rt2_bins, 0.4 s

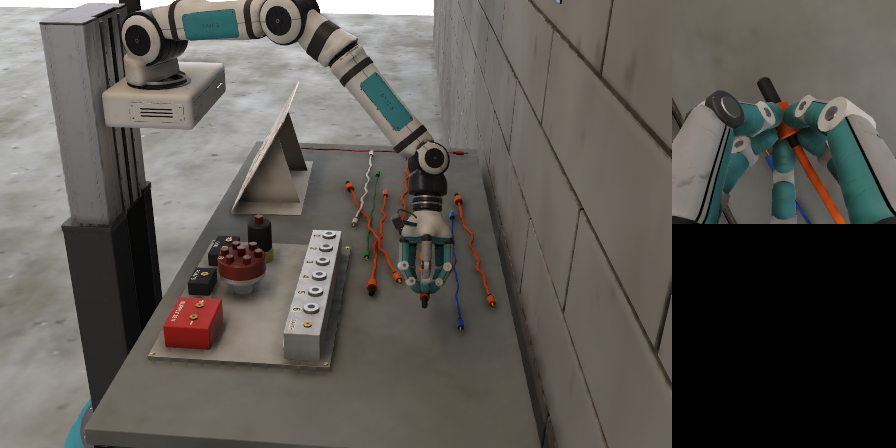R 685 -362 98, 1 -54 -84, 1 84 -54, 19, tips 0 -15 145, 13 -4 146, 11 15 145, -11 15 145, -13 -4 146. Base. Camera 629 -1648 832, -8 90 -42, 100 10 0

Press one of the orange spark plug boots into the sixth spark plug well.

0 118 162 196 152 116 102 249 128 128 128 128 128 128 128 128 128 128 128 128 128 128 128 128 128 128
